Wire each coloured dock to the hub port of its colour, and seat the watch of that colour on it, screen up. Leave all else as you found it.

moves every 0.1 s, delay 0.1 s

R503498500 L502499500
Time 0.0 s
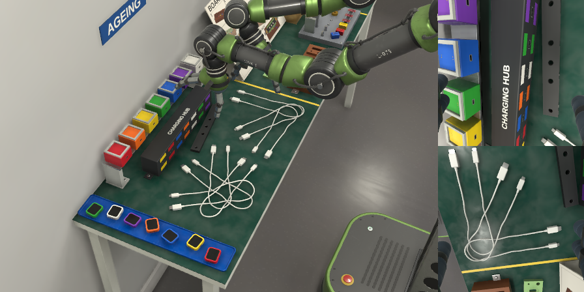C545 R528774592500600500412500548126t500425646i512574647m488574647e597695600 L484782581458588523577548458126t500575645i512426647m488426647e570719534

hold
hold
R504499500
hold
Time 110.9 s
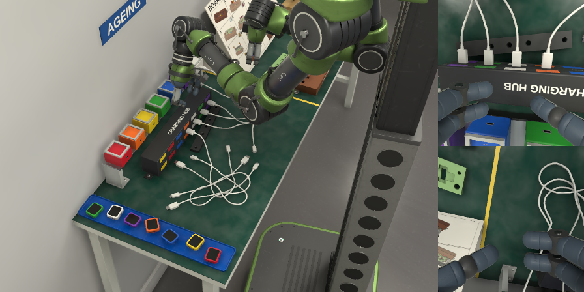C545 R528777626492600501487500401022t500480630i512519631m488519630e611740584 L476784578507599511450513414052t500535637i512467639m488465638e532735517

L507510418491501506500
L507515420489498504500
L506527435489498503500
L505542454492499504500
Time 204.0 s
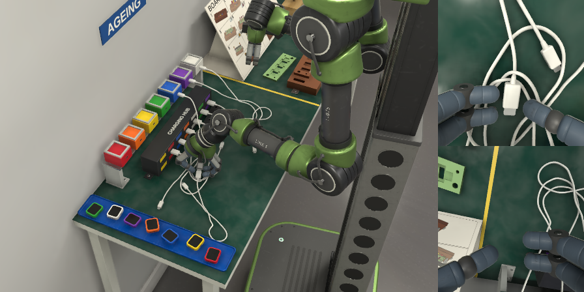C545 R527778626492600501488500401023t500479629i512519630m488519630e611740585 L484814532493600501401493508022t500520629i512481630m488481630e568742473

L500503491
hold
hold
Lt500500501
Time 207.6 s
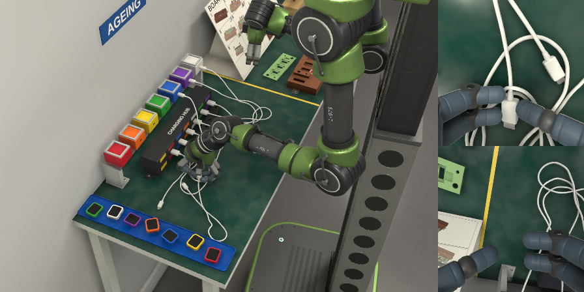C545 R527778626492600501488500401023t500479629i512519630m488519630e611740585 L484816530493600501401493513011t500513627i512486630m488485630e570741473

L500496505501500499500t500498499i500503499
L500493508503500498500m500504499
L500491510504500497500t500499500m500502500
L501489511504499497500t500499500m500502500
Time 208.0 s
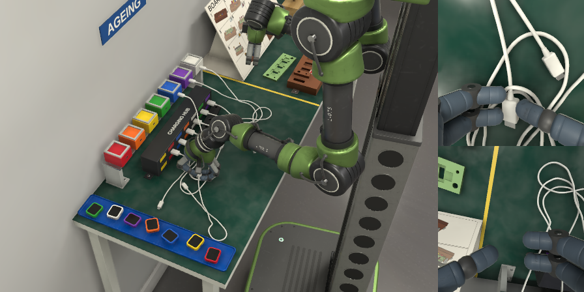C545 R527778626492600501488500401023t500479629i512519630m488519630e611740585 L484815531495600503401494513009t500513627i512487630m488486630e569742474

L502488513505499497500t500498500i500502499
L503487514506498497500i500502500m500503499
L504486515507497497500
L504484516508496496500t500498499i500502500m500504498
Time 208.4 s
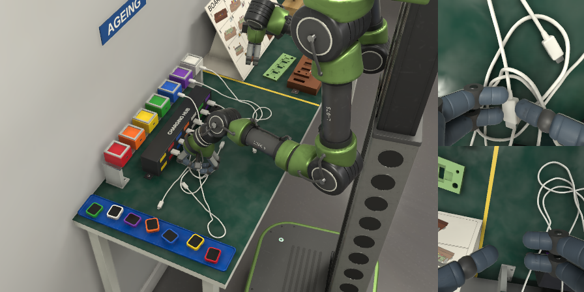C545 R527778626492600501488500401023t500479629i512519630m488519630e611740585 L485811536498600509401497511007t500512628i512490629m488486630e568742474

L505484516508495496500t500497499
L503488512
L503494507504498499500
Lm500505498
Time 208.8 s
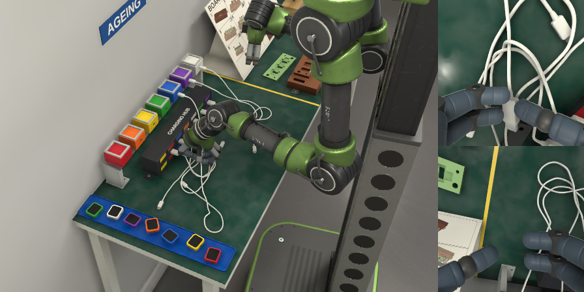C545 R527778626492600501488500401023t500479629i512519630m488519630e611740585 L486806541501599516400500506006t500511627i512491629m488486631e568742474

L501499500i500501500
L500499499500500500500
hold
hold
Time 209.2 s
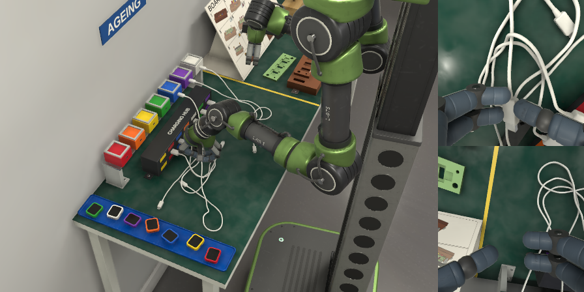C545 R527778626492600501488500401023t500479629i512519630m488519630e611740585 L486806541501598518400500506005t500511627i512491629m488487631e568742474

L497494496499495497500
L493490493498490493500
L489488491497485489500t500498500
L488490491496481486500
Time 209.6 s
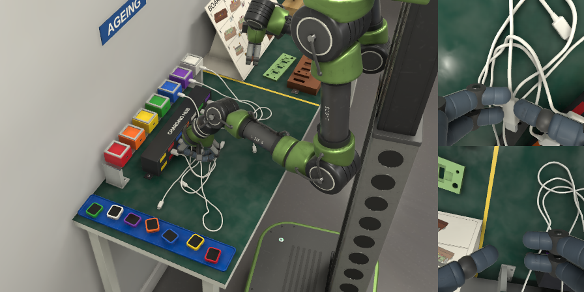C545 R527778626492600501488500401023t500479629i512519630m488519630e611740585 L485804540505599517400505500005t500511627i512491629m488487631e566743477

L488493491496479485500
L488495491497478484500m500506497
L488497491498478484500
L488499491499478483500
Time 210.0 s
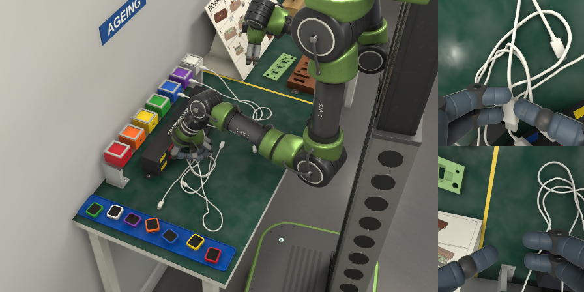C545 R527778626492600501488500401023t500479629i512519630m488519630e611740585 L481802537518597516405521476005t500511628i512492629m488486631e557744484

L489501491501478483500
L489502491502478484500
L489503492503478484500
L488504492504478484500
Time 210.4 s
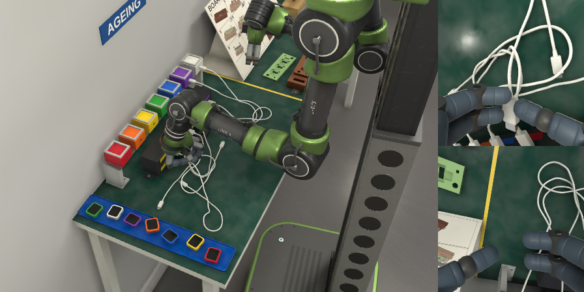C545 R527778626492600501488500401023t500479629i512519630m488519630e611740585 L477802534531592523420539454005t500511628i512492629m488487632e549743489

L488506493505478484500
L487507494506478485500
L487510496505481488500
L487512497505484490500
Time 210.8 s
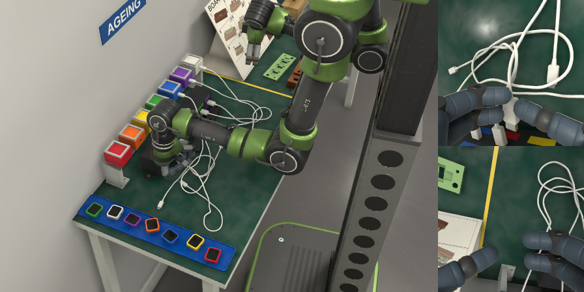C545 R527778626492600501488500401023t500479629i512519630m488519630e611740585 L473805533540584538443555439005t500511628i512492629m488487632e540742491

L490509498
hold
hold
L501500500
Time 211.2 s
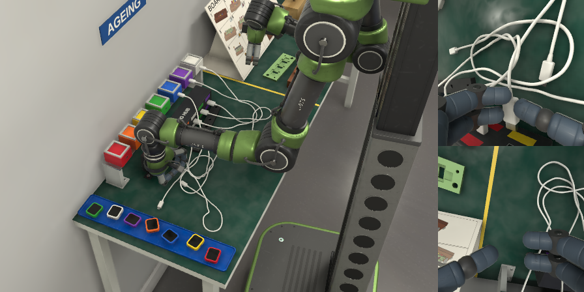C545 R527778626492600501488500401023t500479629i512519630m488519630e611740585 L470807532541579545454561435005t500511628i512492629m488487632e537742492

hold
hold
hold
L495499503
L489499506499501501500
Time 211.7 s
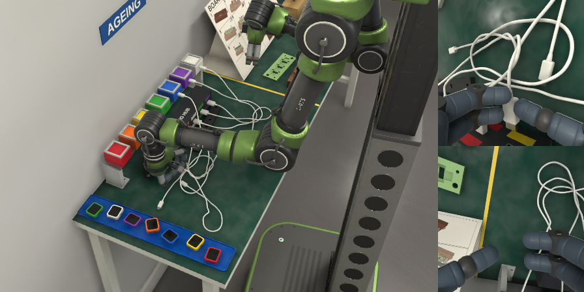C545 R527778626492600501488500401023t500479629i512519630m488519630e611740585 L470807533541579545454561435005t500511628i512492629m488487632e536742492

L488498507
L491499505
L496499502
L498499501
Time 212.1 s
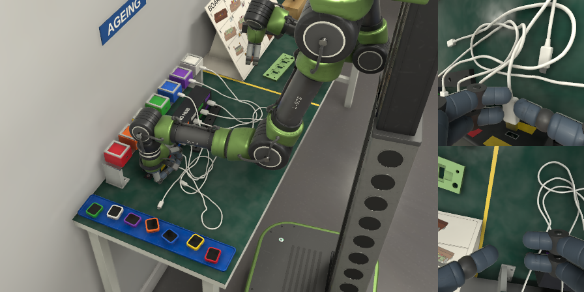C545 R527778626492600501488500401023t500479629i512519630m488519630e611740585 L466807534541580544453560435005t500511628i512492629m488487632e533741493

L500499500
hold
hold
L499499500500500501500i500501500m500506496
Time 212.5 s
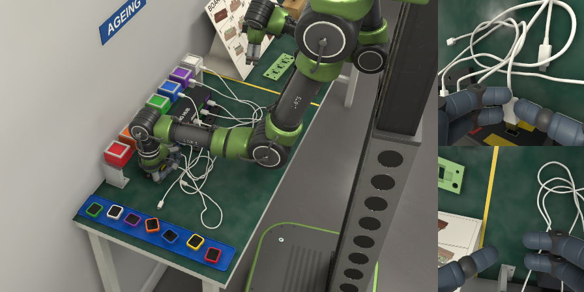C545 R527778626492600501488500401023t500479629i512519630m488519630e611740585 L466807535540580544453560435005t500511628i512492629m488487632e532741493

L498499501499500502500
L496499502m500507496
L495499503
L495499503
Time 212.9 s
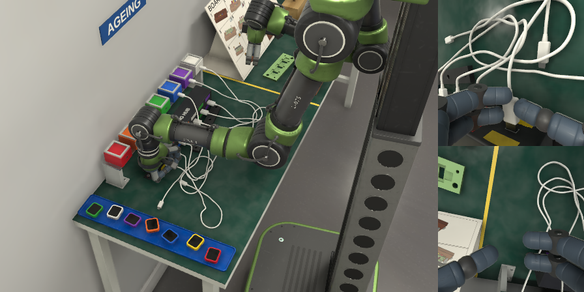C545 R527778626492600501488500401023t500479629i512519630m488519630e611740585 L464807535539581543452558435005t500511628i512492629m488487632e532740494

L495500502
L495499502
L494499503
hold
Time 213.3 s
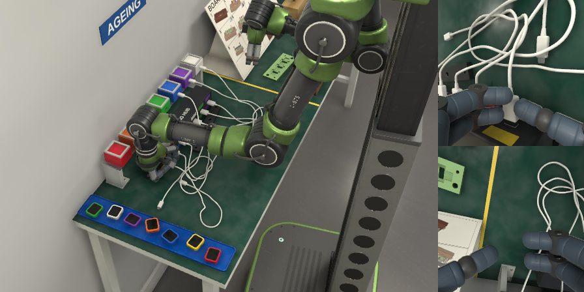C545 R527778626492600501488500401023t500479629i512519630m488519630e611740585 L463807536539581543452558435005t500511628i512493629m488487632e530740494

hold
hold
hold
hold
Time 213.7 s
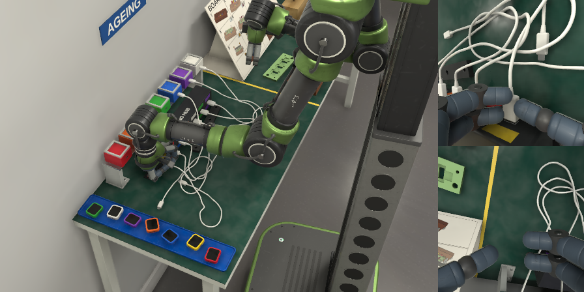C545 R527778626492600501488500401023t500479629i512519630m488519630e611740585 L463807536539581543452558435005t500511628i512493629m488487632e530740495

hold
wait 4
L501499500
L502499499m500506496
Lt500499500m500502499
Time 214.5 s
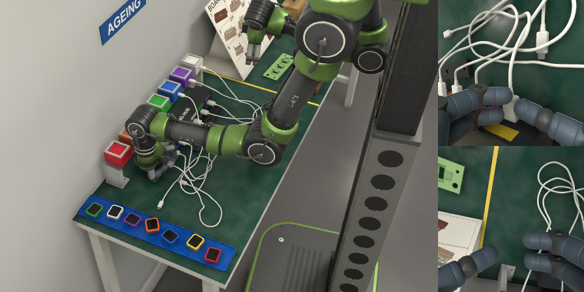C545 R527778626492600501488500401023t500479629i512519630m488519630e611740585 L462807536539581543452558435005t500511628i512493629m488487632e530740495

L502500498t500501500i500499500m500499500
Lt500502500i500497500m500498500
Lt500504500i500496500m500496500
Lt500505500i500495500m500495500
